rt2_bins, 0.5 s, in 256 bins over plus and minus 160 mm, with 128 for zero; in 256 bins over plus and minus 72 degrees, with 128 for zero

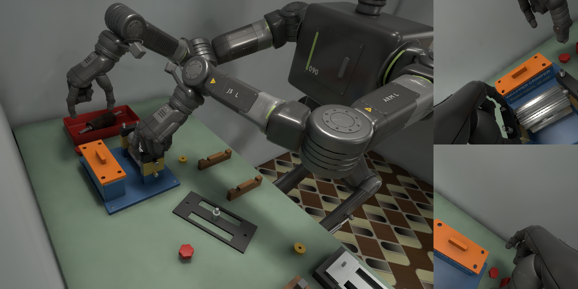R 675 -171 169, 0 0 -100, 99 17 0, 48, tips 15 3 124, 15 90 126, 6 44 74, -10 40 66, -21 39 59. L 565 -39 110, 2 -9 -100, -98 -18 0, 38, tips 16 -10 125, 16 -83 125, 6 -45 63, -10 -43 56, -22 -42 51. Base. Camera 725 467 544, -45 -66 -60, -87 47 14

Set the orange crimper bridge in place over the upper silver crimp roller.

0 131 189 106 128 128 129 127 128 128 128 128 128 128 128 128 128 128 128 128 128 128 128 129 185 141 131 128 130 127 128 134 128 127 123 128 128 129 136 128 130 133 128 130 132 128 128 128
